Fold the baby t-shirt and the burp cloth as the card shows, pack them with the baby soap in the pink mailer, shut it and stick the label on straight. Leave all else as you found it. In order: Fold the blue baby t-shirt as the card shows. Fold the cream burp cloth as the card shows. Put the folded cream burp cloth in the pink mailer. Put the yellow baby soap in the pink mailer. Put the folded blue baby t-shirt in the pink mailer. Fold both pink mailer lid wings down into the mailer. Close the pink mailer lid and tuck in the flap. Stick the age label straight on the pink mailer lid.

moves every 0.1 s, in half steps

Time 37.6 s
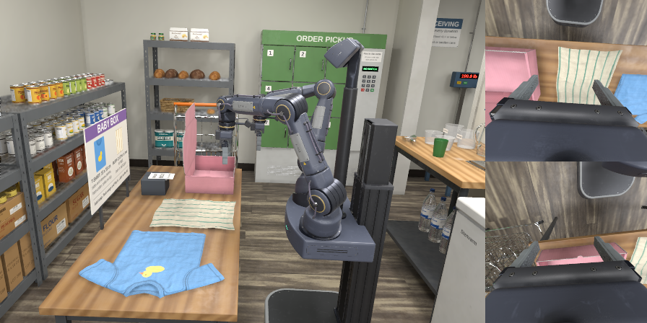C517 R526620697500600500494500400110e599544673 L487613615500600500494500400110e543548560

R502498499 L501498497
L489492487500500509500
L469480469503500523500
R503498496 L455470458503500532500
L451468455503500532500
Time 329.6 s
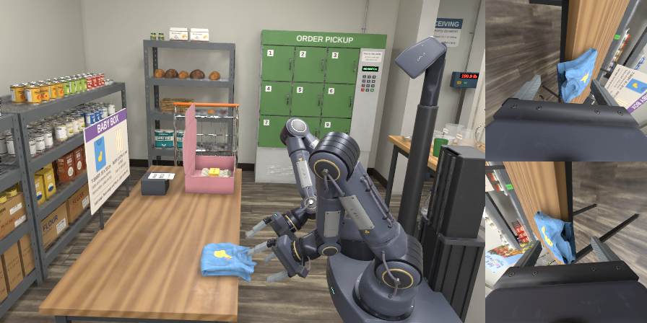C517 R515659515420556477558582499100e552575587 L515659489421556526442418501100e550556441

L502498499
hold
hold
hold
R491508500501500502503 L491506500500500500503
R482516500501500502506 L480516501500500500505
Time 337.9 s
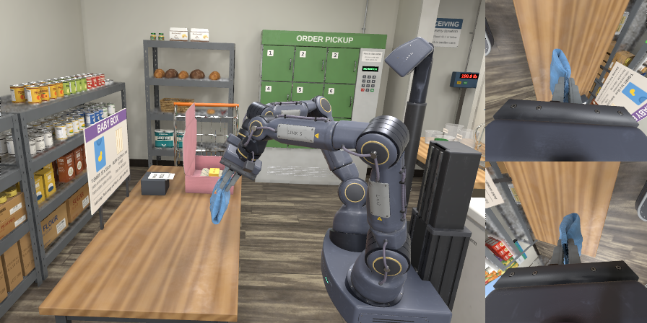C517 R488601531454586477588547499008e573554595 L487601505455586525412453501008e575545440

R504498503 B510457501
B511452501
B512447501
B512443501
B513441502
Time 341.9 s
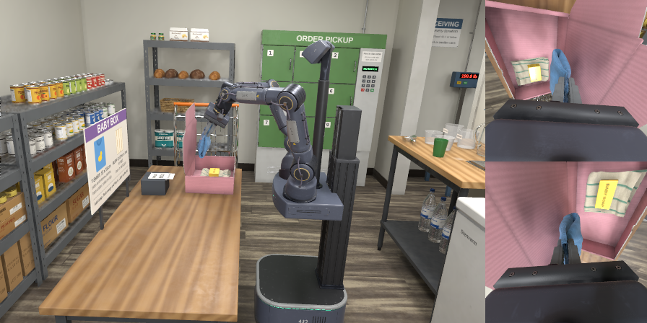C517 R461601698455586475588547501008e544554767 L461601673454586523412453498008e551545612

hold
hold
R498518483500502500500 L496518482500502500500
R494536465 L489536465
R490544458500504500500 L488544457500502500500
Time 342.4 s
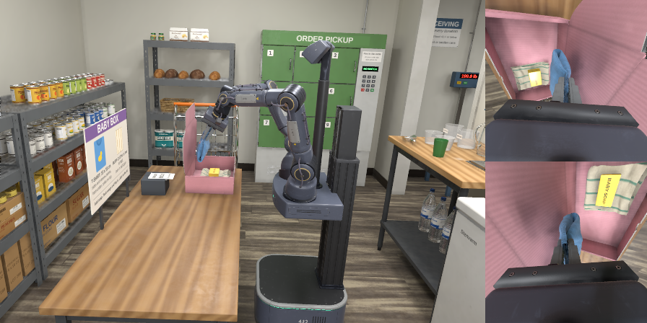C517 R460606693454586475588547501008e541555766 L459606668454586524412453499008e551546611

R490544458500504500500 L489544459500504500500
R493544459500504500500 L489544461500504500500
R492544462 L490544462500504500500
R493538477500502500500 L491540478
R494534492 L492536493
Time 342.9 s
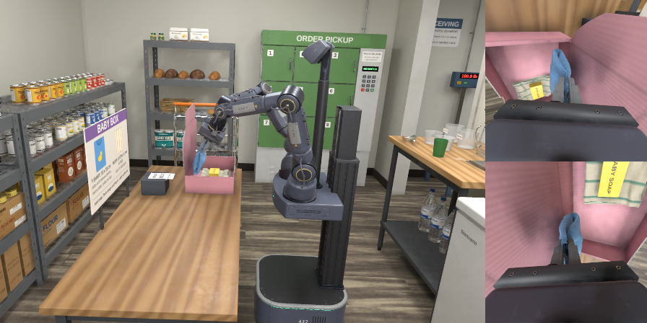C517 R457618685454586477588547498008e532558760 L456618659455586525412453502008e550547608

R494532501 L494532501
R495532503 L496532500
R495534503 L494532501
R494532501 L494532501
R494532501 L494532501
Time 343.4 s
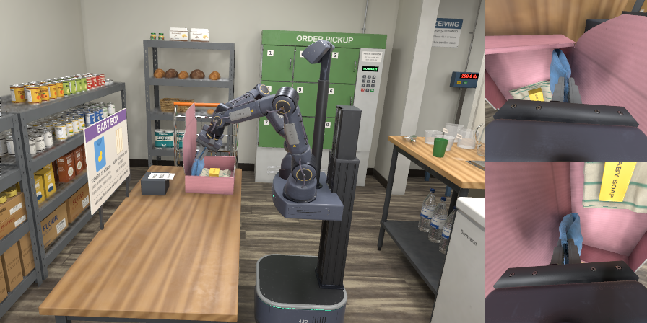C517 R455627685454586477588547498008e529560759 L454627660455586525412453502008e545548609

R496532500 L496532500
R498526501 L498526501
R503518501e490510503 L503518501
R504516500 L505516502
R504518500 L504518500
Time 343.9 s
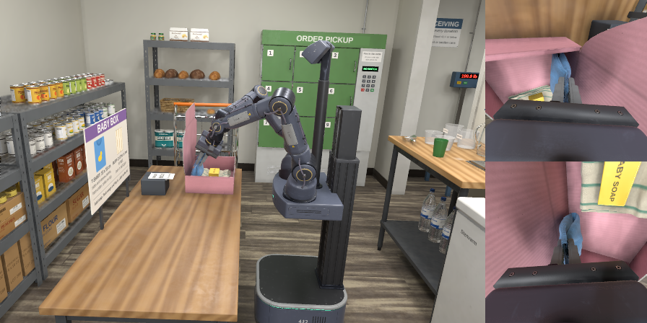C517 R454634685454586477588547498008e527562759 L454634660455586525412453502008e542549610

R506518499 L504518500
R506516499 L506516499
R513514500 L513514500
R521512501 L520512499
R524510499 L524512499
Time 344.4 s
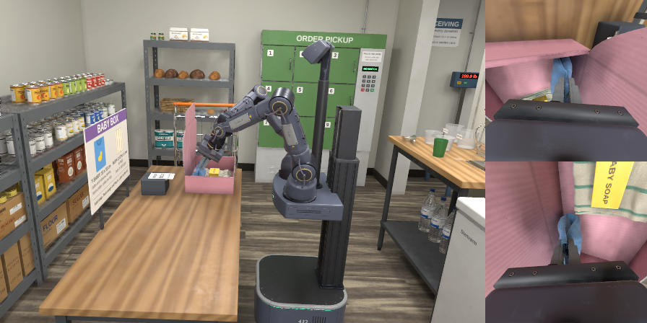C517 R457638685454586477588547498008e527562759 L456638659455586525412453502008e541549610

R526512498 L527512500
R525514501 L527512500
R525514501 L524512499
R524514499499500498500 L524514499501500497500
R524516499500500496500 L524516499500500496500
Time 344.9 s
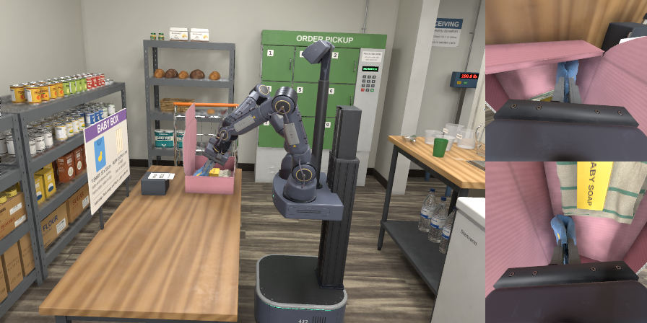C517 R464642685454586477588547498008e529560759 L463642659455586525411454502008e544548610

R525518501 L524518499500500496500
R527518500500500496500 L527518500
R526518498 L527518500500500496500
R526518498500500496500 L525518501
R524520499500500496500 L524520499500500496500
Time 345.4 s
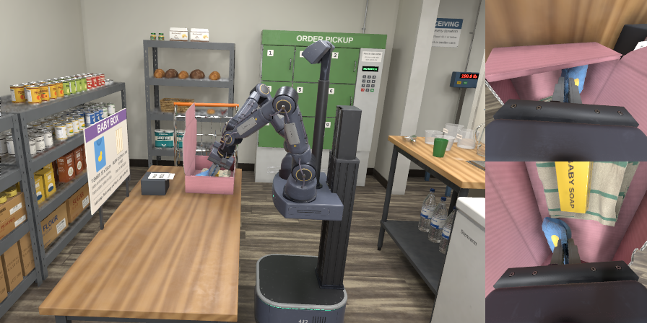C517 R470648684457587477590543498008e529560758 L469648659458587525410456502008e545548610

R524522499500500496500 L524520499500500496500
R524522499500500496500 L524522499500500496500
R524522499499500494500 L524524499499500494500
R522522500 L524524499499500494500
R521520501500500496500e492506502 L521520501500500496500
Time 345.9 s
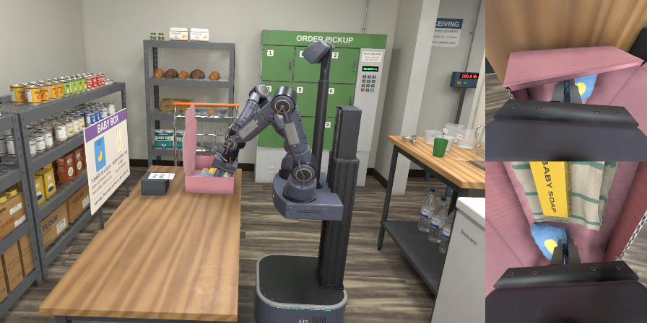C517 R476654684461589477592540498008e529560757 L475654659462589525408460502008e544548610

R516512501e493506504 L513512500
R507504501
L503498501
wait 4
L501498502
hold
hold
hold
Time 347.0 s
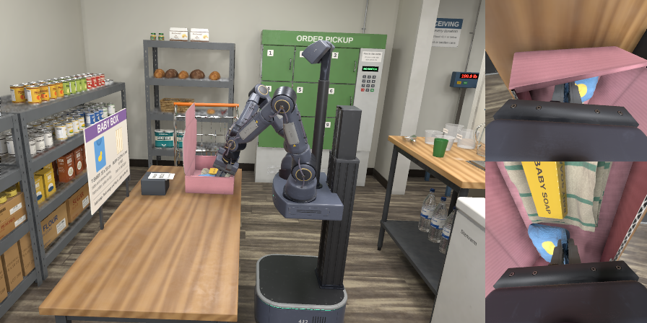C517 R477655684461589477592539498008e528560757 L476655659463589525408461502008e543548611

R504500500 L507500501
R509502500 L510502502501500502500
R511502499499502503500 L510502502499500503500
R509502500499500503504 L509502500499500503505
hold
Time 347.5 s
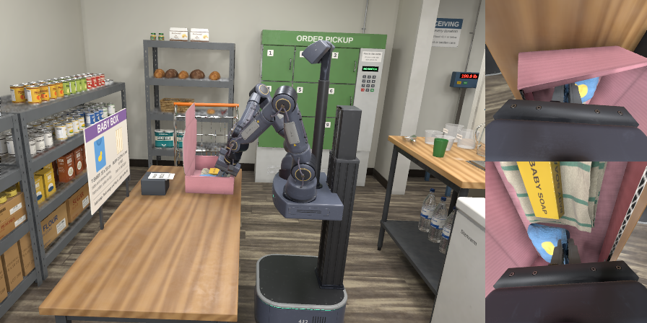C517 R478656684460589477591541498008e529560757 L478656659461589525409459502009e544548612

R502500499500500500508 L502498499500500500508
R500498500 L500498500
R500498500500500500508 L498498501500500500508
R498496501 L498498501
R498498501500500500508 L500496500500500500508
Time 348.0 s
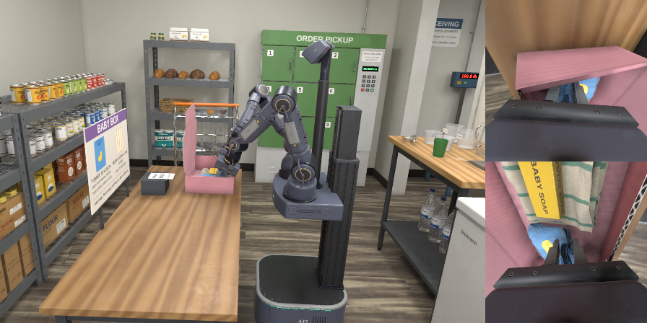C517 R478656684460589477591540498031e529560757 L477656659461589525409460502030e544548612

R500498500 L500496500
R500496500 L500496500
R504488500499500498500 L504490500
R512482501 L511482499501500497500
R513478500500500496500 L513478500500500496500
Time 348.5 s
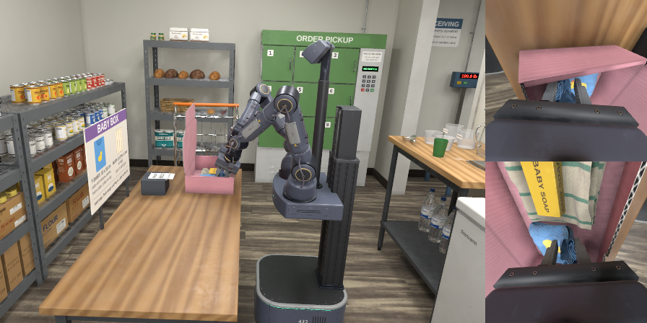C517 R479653684461589476592539498032e530559758 L478653659463589525408461502032e546547610

R513478500500500496500 L513478500499500494500
R513476500499500494500 L514476502499500494500
R515472499501500493500 L516474501499500494500
R515472499501500493500 L515470499499500494500
R515472499499500494500 L513470500501500493500
